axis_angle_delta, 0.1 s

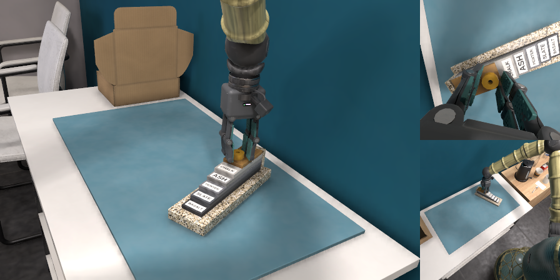R 672 -510 112, 1 0 -100, -66 76 -1, 35. Base. Camera -57 -766 515, 82 37 -45, 43 -90 5

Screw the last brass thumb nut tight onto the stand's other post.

position: 0.0 0.1 -0.1; rotation: -0.01 0.01 1.00 28.0
base: 0.0 0.0 0.0
